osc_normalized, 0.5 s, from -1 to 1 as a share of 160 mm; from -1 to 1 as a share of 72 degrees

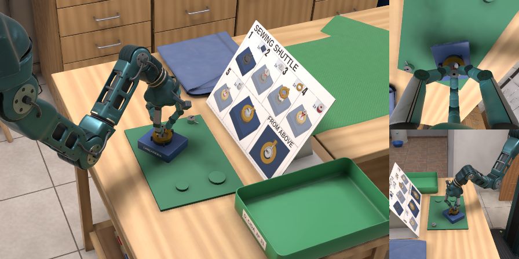R 526 158 89, 0 0 -100, -96 28 0, 16, tips 0 -17 152, 14 8 153, -14 8 152. Camera -173 -1049 1220, 43 64 -63, 85 -53 3

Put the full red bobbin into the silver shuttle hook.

[0.005, 0.003, -0.079, 0.000, 0.000, 0.000, 0.99, 0.000, 0.000, 0.000, 0.000, 0.000, 0.000, 0.000, 0.000, 0.000]
